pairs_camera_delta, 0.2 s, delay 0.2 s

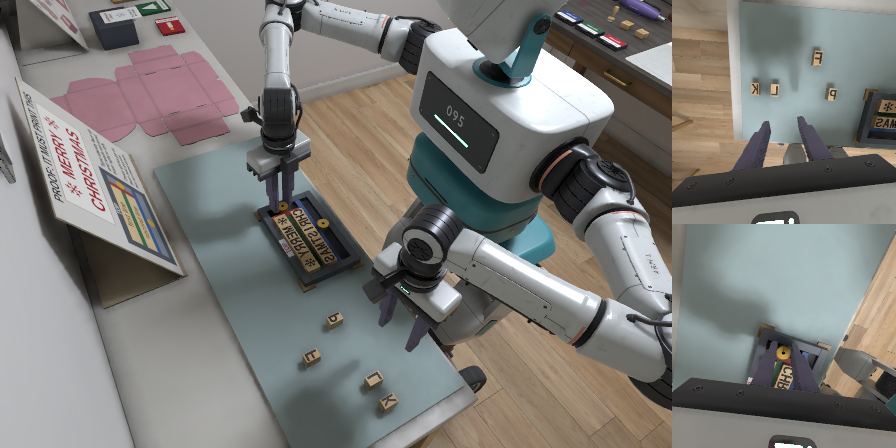R -124 -48 1064, -7 65 75, 75 -46 47, 25. L 106 180 800, -6 65 76, -68 -58 44, 51. Base. Camera 1626, 7 -65 -75

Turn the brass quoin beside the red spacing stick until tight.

R: position x=+2 y=-1 z=+1 rotation rx=-1.6 ry=+15.6 rz=+18.1 grip=-9 | L: position x=+0 y=+0 z=+0 | base forward=+0 left=+0 turn_left=+0.0
